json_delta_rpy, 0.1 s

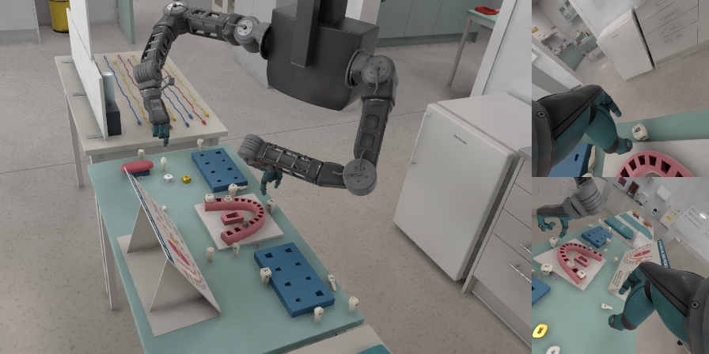R 414 -318 240, 0 1 -100, 48 88 1, 29, tips 15 17 124, 15 77 125, 6 44 74, -10 40 66. L 225 15 97, 1 0 -100, 99 -10 1, 31, tips 15 -15 124, 15 -78 125, 6 -43 74, -10 -41 66. Base. Camera 1443 750 1082, -71 -44 -55, -58 81 9

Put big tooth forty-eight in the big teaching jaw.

{"left": {"position": {"x": 0.4, "y": 2.2, "z": -3.9}}}
